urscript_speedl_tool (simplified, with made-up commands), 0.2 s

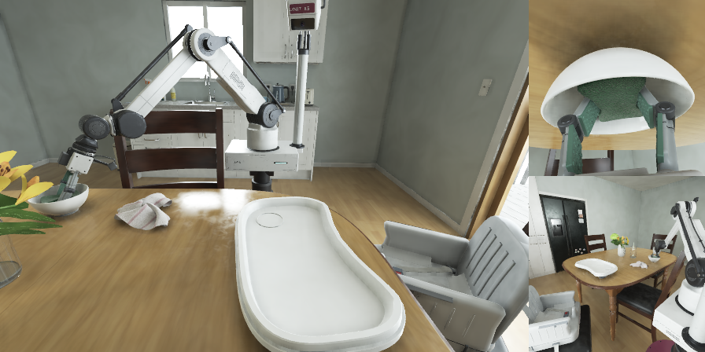R -639 355 686, -38 85 -37, 69 0 -72, 42. Camera 1163, 1 37 93, 100 -2 0

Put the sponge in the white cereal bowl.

speedl(in_tool([0.000, 0.000, 0.000, 0.00, 0.00, 0.00]), a=5)
rq_move(102)
